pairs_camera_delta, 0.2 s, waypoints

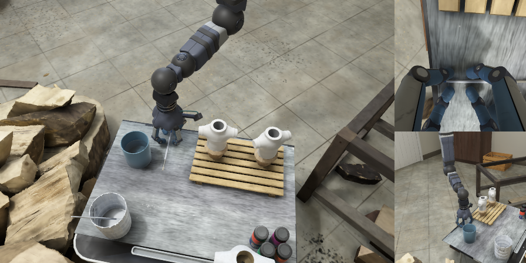R -92 16 989, -2 60 80, -79 48 -38, 33, tips 0 -25 146, 25 -1 146, 0 25 146, -24 0 146. Base. Camera 815, 1 -60 -80

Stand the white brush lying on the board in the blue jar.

position x=+0 y=+0 z=+0 rotation rx=+0.0 ry=-0.1 rz=+0.0 grip=-3 thumb thumb_x=+0 thumb_y=+3 thumb_z=+0 index index_x=-4 index_y=+0 index_z=+0 middle middle_x=+0 middle_y=-4 middle_z=+0 ring ring_x=+4 ring_y=+0 ring_z=+0 | base forward=+0 left=+0 turn_left=+0.0
